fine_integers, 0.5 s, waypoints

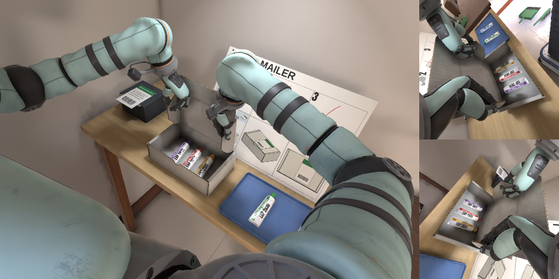R 498 -74 938, -6 -35 -93, 56 76 -33, 0, tips 11 30 104, 18 40 105, 4 46 105. L 533 99 937, 8 35 -93, -20 92 33, 0, tips 10 -33 103, 16 -43 104, 2 -48 105. Base. Camera 38 -202 1384, 67 24 -70, 40 -91 7
49767,-7371,93800,9037,29052,-5592,0,1099,3040,10383,1752,3992,10459,356,4587,10486,53301,9946,93694,-2745,29638,5272,20,1022,-3270,10321,1578,-4259,10424,245,-4840,10474,0,0,0

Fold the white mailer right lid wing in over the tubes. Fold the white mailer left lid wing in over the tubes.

48990,-7358,93353,9157,28327,-5522,0,1898,5739,8983,1564,2541,9657,436,3362,9769,52592,10079,93302,-3253,29021,4862,0,1820,-5769,9021,1666,-2814,9704,390,-3792,9994,0,-2,-1
